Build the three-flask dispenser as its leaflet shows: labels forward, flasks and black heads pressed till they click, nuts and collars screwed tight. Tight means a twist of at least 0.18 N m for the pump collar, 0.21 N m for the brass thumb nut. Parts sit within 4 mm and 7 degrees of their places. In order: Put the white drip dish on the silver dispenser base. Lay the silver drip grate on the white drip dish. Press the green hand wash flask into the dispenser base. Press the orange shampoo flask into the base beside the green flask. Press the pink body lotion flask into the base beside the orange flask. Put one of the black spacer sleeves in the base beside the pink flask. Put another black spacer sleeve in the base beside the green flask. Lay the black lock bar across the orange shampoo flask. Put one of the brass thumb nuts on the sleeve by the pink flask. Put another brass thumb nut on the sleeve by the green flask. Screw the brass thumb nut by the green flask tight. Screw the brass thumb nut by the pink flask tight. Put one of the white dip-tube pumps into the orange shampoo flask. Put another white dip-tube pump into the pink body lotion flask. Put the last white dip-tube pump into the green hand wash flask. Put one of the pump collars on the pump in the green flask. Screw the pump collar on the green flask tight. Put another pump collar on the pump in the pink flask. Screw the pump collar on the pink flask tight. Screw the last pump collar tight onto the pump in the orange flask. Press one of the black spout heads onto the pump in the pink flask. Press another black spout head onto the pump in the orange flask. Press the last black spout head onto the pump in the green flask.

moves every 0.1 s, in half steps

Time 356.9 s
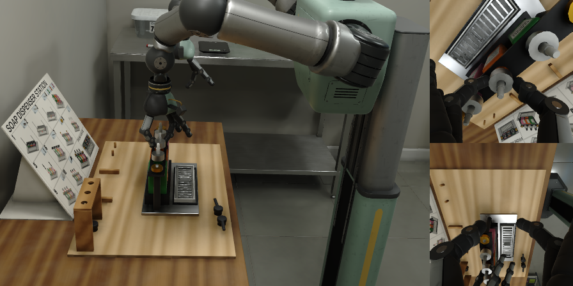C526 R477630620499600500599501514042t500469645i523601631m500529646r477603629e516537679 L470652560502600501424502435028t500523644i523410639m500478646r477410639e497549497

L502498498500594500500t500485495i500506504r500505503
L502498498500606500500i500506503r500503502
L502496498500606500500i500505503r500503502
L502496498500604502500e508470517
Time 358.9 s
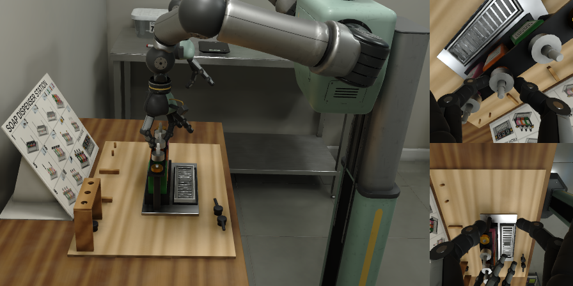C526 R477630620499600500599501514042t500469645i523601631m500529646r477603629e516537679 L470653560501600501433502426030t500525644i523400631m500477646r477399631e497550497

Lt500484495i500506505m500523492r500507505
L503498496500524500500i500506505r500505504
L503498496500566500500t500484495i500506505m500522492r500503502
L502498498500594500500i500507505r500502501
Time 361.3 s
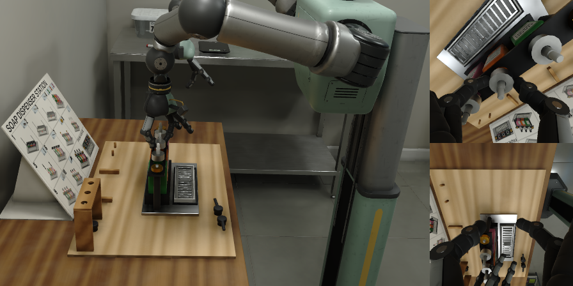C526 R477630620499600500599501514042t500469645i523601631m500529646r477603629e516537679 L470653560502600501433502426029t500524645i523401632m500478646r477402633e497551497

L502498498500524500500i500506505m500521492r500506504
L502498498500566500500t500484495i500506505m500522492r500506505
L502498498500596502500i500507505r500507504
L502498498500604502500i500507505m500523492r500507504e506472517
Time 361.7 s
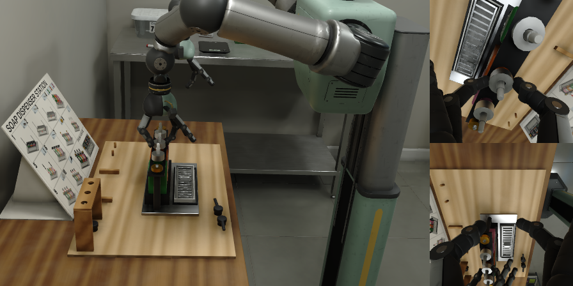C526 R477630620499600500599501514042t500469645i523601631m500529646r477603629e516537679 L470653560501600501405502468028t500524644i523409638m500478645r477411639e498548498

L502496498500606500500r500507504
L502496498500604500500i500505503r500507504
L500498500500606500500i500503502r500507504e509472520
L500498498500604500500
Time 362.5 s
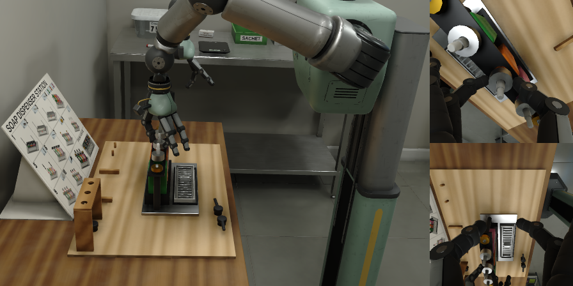C526 R477630620499600500599501514042t500469645i523601631m500529646r477603629e516537679 L470652560502600501417501556032t500525645i523413641m500476646r477416643e500539503

L502498498500404502500t500501500e492524487
L504498499500398500500t500502500m500500499
L504498499500396500500t500505500i500499499m500496500r500498499
L502500498500396500500t500506500i500492495m500494501r500490494
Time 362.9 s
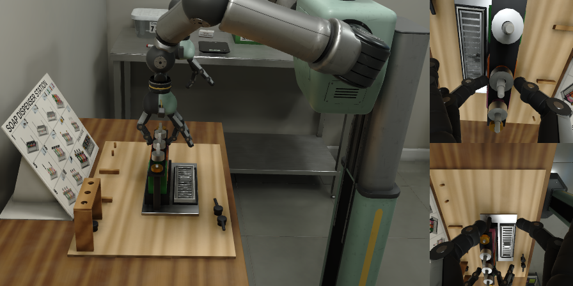C526 R477630620499600500599501514042t500469645i523601631m500529646r477603629e516537679 L470652560501600501401501483037t500528645i523412640m500473646r477415642e498545499

L503502496500396500500t500496500i500485489m500502501r500482487e491530491
L503502496500394500500t500495500i500487490m500504501
L504502499500420500500
L504502499500462500500t500499500m500501500
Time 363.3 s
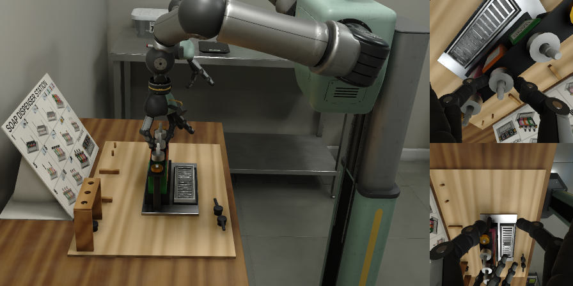C526 R477630620499600500599501514042t500469645i523601631m500529646r477603629e516537679 L470653560502600501432502427033t500525645i523398630m500475647r477399630e497551497

Lt500493498i500501500m500510497r500500501
Lt500487496i500504503m500518494r500506505
Lt500484494i500506505m500523491
L502498498502522500500i500506505r500508506
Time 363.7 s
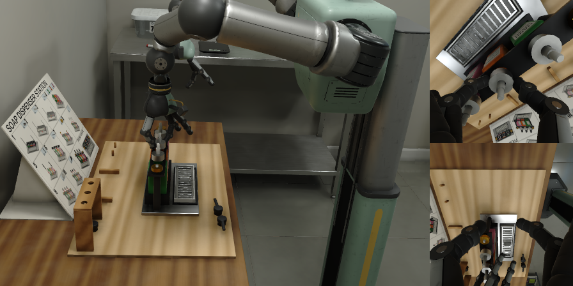C526 R477630620499600500599501514042t500469645i523601631m500529646r477603629e516537679 L470653560501600501431502427028t500524645i523402633m500478646r477406637e497551497

L502496498502562500500t500483494i500506505m500523491r500504503e505480509
L502496498500590500500i500507505r500502501
L502496498500598500500i500507504
L502496498500600500500i500507504r500499500
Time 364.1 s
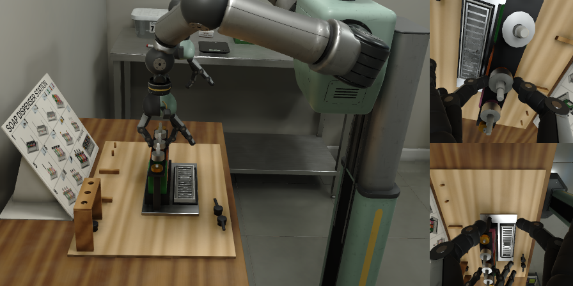C526 R477630620499600500599501514042t500469645i523601631m500529646r477603629e516537679 L470653560502600501401502484028t500523644i523411639m500478646r477414642e498547499

L502496498500602502500i500507504e508470517
L502496498500580502500t500492498i500501501m500512497r500499499
L502494498500536500500t500501500i500496498m500501500r500502501
L502494498502486500500m500499500r500504503
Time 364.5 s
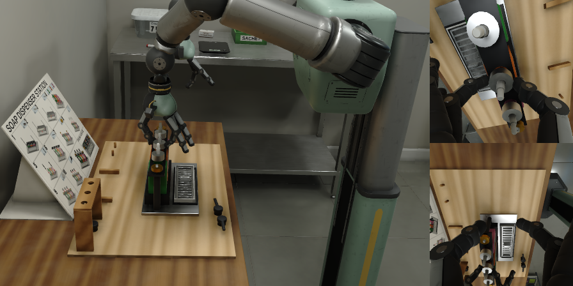C526 R477630620499600500599501514042t500469645i523601631m500529646r477603629e516537679 L470653560502600501404501528031t500525645i523412640m500476647r477413641e499542501

L502494498502438500500
L503496496500408500500t500501499i500499499m500500499
L502498498500400500500t500502500i500499499r500498499
L504500499500400500500t500505500i500498499m500496500r500496497e493526493
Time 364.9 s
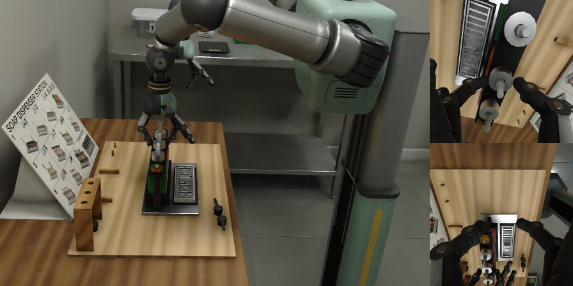C526 R477630620499600500599501514042t500469645i523601631m500529646r477603629e516537679 L470652560501600502407502463034t500526644i523410639m500475646r477414642e498547498

L505502497500400500500t500506500i500493495m500494500r500491494
L504504499500422500500i500492494m500495500r500488491
L504502499500460500500i500492493m500498500
Li500494495r500494495
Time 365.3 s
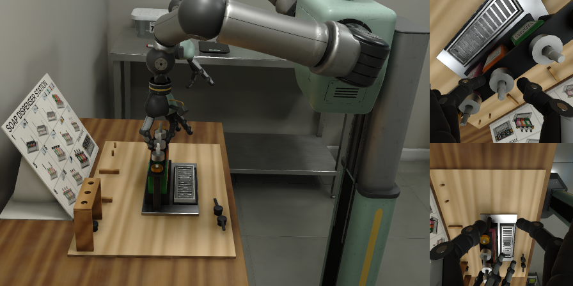C526 R477630620499600500599501514042t500469645i523601631m500529646r477603629e516537679 L470653560501600501433502425044t500531645i523401632m500470646r477406636e497551497

Lr500496497
Li500497498r500496497
Lt500497500m500503500r500492493
L500500498t500494500m500506500
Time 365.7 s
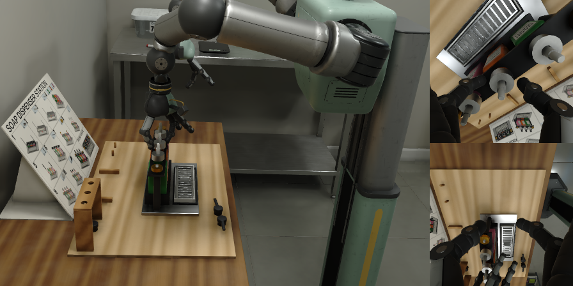C526 R477630620499600500599501514042t500469645i523601631m500529646r477603629e516537679 L470653560501600501433502426042t500531645i523398629m500471646r477402633e497551497

Lt500490500m500509500
Lt500495500m500504500r500496496
Lt500491498i500501500m500515496r500497498
Lt500477491i500503502m500535483r500500499
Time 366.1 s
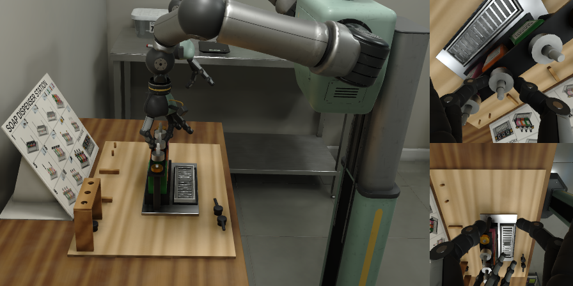C526 R477630620499600500599501514042t500469645i523601631m500529646r477603629e516537679 L470653560501600501433502426030t500525645i523400632m500478646r477401632e497551497

Lt500465481i500505504m500550466r500503502
Lt500463479i500505504m500551463r500506505
Lt500462479i500504503m500551463r500506505
Li500503502r500507505
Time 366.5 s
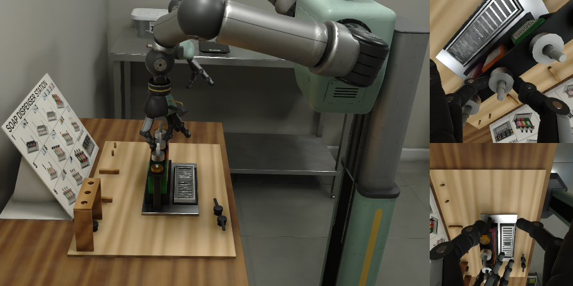C526 R477630620499600500599501514042t500469645i523601631m500529646r477603629e516537679 L470654560501600501433502426027t500523644i523409639m500479645r477406637e497552497

Li500502501r500506504
Lr500506504
L505494497500512500500i500499499r500506504
L505494497500536500500
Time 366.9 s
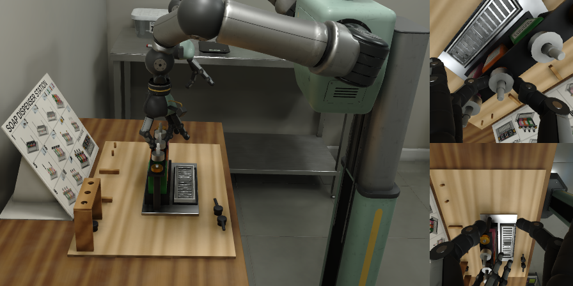C526 R477630620499600500599501514042t500469645i523601631m500529646r477603629e516537679 L470654560502600502428502431027t500523644i523415643m500479645r477414642e497551497

L505494497500552500500
L505494497500558500500e504480513
L503494496500558502500
L503494496500558502500
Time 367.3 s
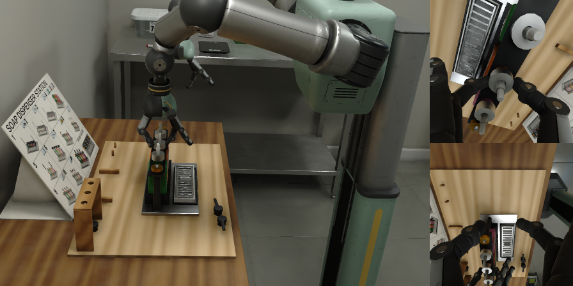C526 R477630620499600500599501514042t500469645i523601631m500529646r477603629e516537679 L470654560502600502406502467027t500523644i523416643m500479645r477415643e498548498

L503494496500558500500
L503494496500558500500
L503494496500558502500
L503492496500558502500
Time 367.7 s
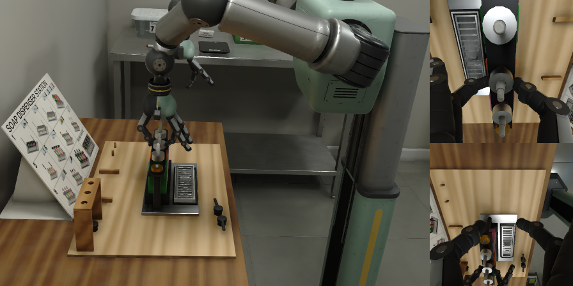C526 R477630620499600500599501514042t500469645i523601631m500529646r477603629e516537679 L470654560502600501400502509027t500523644i523416643m500479645r477415643e498545500

L503494496500550500500e504482513
L503494496500534500500
L503494496500520502500
L502494498500514502500
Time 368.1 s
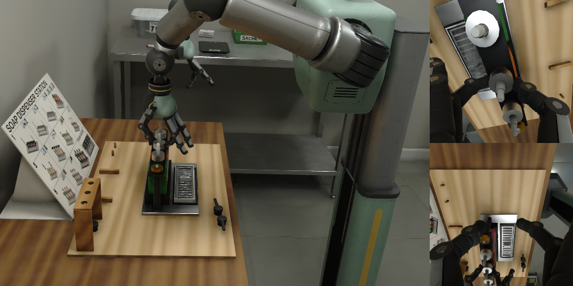C526 R477630620499600500599501514042t500469645i523601631m500529646r477603629e516537679 L470654560502600501405501531027t500523644i523416643m500479645r477415643e499542501

L502494498500510500500
hold
hold
Lt500471486i500496498m500543475
Lt500490497i500499499m500517495
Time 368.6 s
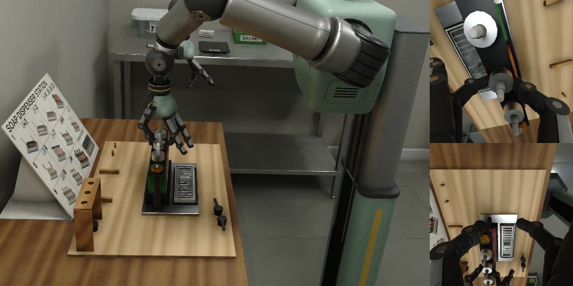C526 R477630620499600500599501514042t500469645i523601631m500529646r477603629e516537679 L470654560502600501405502532027t500523644i523415643m500479645r477415643e499542502

Lt500501500i500501500m500501500
Lm500500499
Li500500501m500500499
Lt500500499i500498499
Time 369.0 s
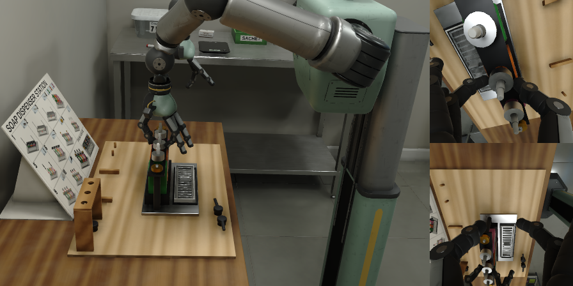C526 R477630620499600500599501514042t500469645i523601631m500529646r477603629e516537679 L470653560502600501406501533032t500525644i523416643m500476646r477415643e499542502

Lt500503500i500496498m500498500r500497498
Lt500504500m500497500
L503498496t500504500m500497500
Lt500502500i500496497r500494496
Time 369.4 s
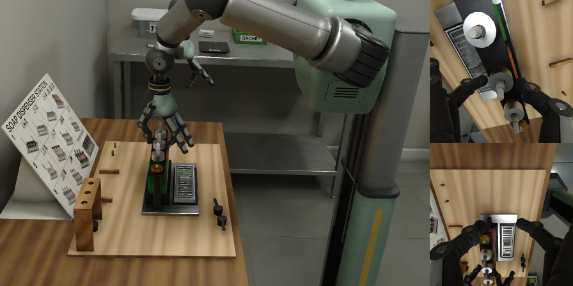C526 R477630620499600500599501514042t500469645i523601631m500529646r477603629e516537679 L470653560502600501406501534039t500529644i523412641m500473646r477413641e499542502

Li500491494r500490493
Lt500501501i500489491r500489492
Li500491493r500491493
Lt500501501i500493494m500499501r500494495
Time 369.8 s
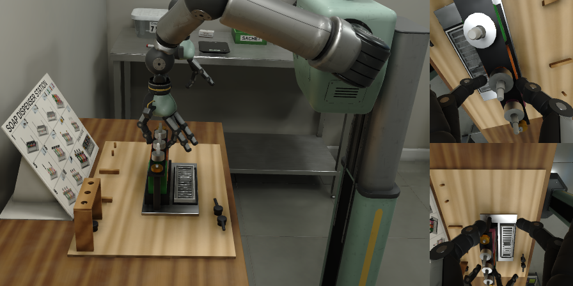C526 R477630620499600500599501514042t500469645i523601631m500529646r477603629e516537679 L470653560502600501406501534040t500530645i523401632m500472646r477401632e499542501

Lr500496496
R503498496t500499500m500501500 L502496498m500499500
R500498488 L502488498i500498499
R497498475500496500500 L502474498
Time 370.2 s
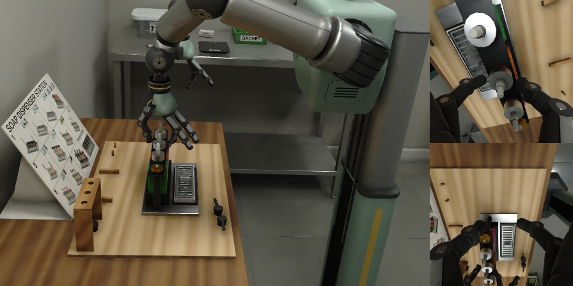C526 R476630618499600500599501514043t500469645i523601631m500529646r477603629e515537678 L470652560502600501406501534042t500530645i523397629m500471646r477398630e499541501

R492498454500492500500 L507452495500498500500
R487500434500488500500 L514436490500496500500t500498500m500501500
R484504413500486500500 L529436480500490500500t500499500
R480512398500482500500 L547452468500484500500t500489497i500500499m500516496r500502502
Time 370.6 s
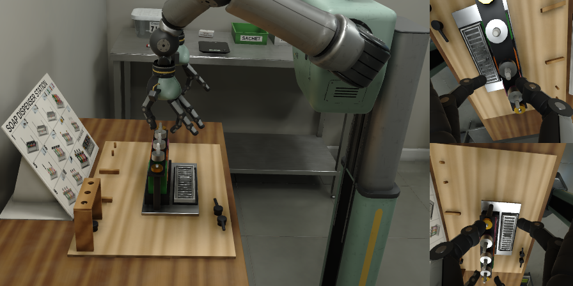C526 R473631603500600500597500524043t500469645i523601631m500530646r477603629e508536667 L474639557501600501404501529039t500529645i523399631m500472646r477398629e503534497

R479526392500480500500e445506401 L565488457500478500500t500499500i500498498m500501500r500499500
R479536396500482500500e452512400 L578528447500472500500t500496499i500498498m500505499e509510439
R481538408500484502500e460520411 L585564441500468500500t500502501i500496496m500495502e501532439
R486536425500488502500e470522427 L587586440500468500500e494550445
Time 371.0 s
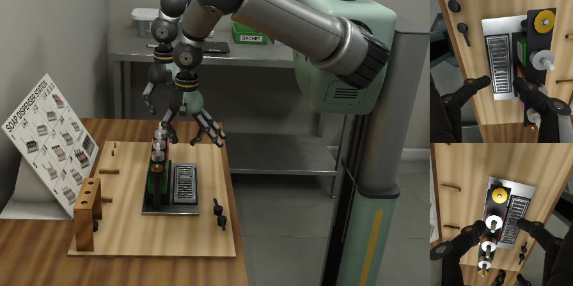C526 R468638582500600500593500536043t500469645i523601631m500530646r477603629e497538647 L490647546501600501400501508032t500526644i523401632m500476646r477397629e505536484

R491526448498492502500 L591598440500468498500i500497498m500497501e491564450
R496514471498494500500 L589598442500470498500e490570454
R500504488 L582592449500472500500i500497497e491568462
R502502498 L569576457500476500500
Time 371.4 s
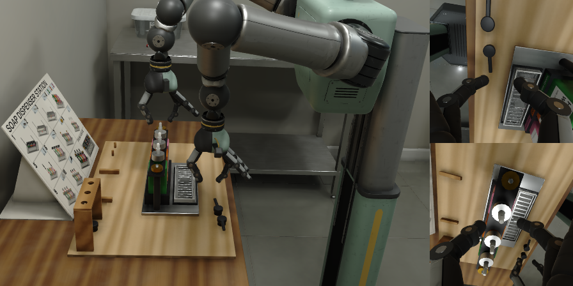C526 R467642576500600500592500540043t500469645i523601631m500530646r477603629e494540639 L508668534501600502401502485035t500527645i523398630m500475647r477397629e503549474

L549554469500484500500e500558472
L529530482500490500500e504552472
L515514492e503532482
Le501512496
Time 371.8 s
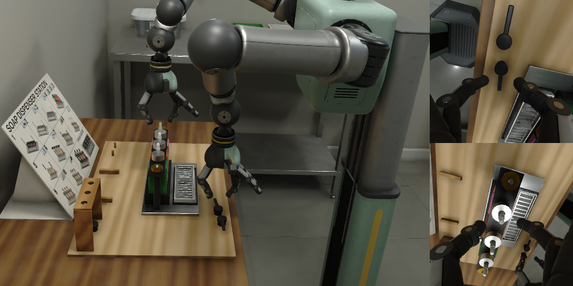C526 R467642576500600500592500540043t500469645i523601631m500530646r477603629e494541639 L514674530501600502402502478035t500527645i523397629m500474647r477397629e503560469

hold
hold
hold
hold
hold
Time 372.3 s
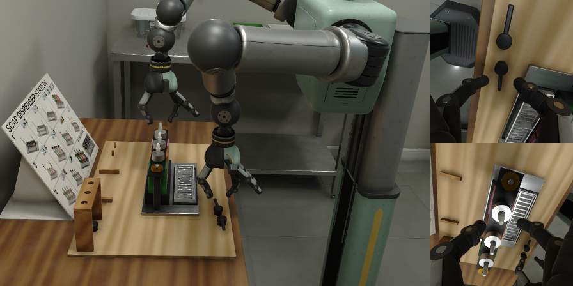C526 R467642576500600500592500540043t500469645i523601631m500530646r477603629e494541639 L514674530501600502402502479035t500527645i523397629m500474647r477397629e503560469

R502496498 L500498502
hold
R502498500
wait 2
R502506502
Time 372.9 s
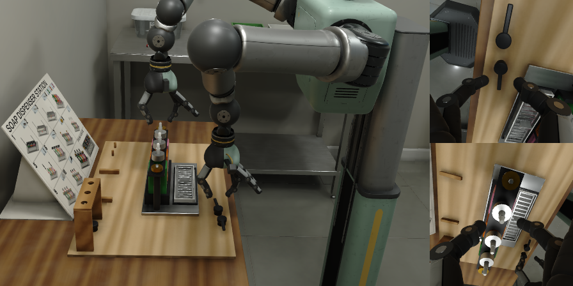C526 R467642576500600500592500540043t500469645i523601631m500530646r477603629e494540639 L513674530501600502402502479035t500527645i523397629m500474647r477397629e503560469

R502514502
R504524501
R502530500
R502532502
